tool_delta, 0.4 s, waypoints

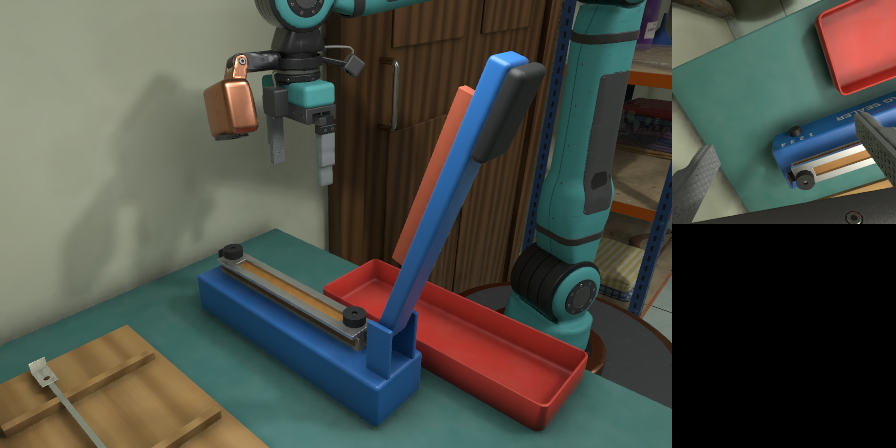R -53 247 707, 0 100 0, 61 0 -80, 110. Camera 442, 0 43 90, 100 0 0

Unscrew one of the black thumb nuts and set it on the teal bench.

R483514499500500496500
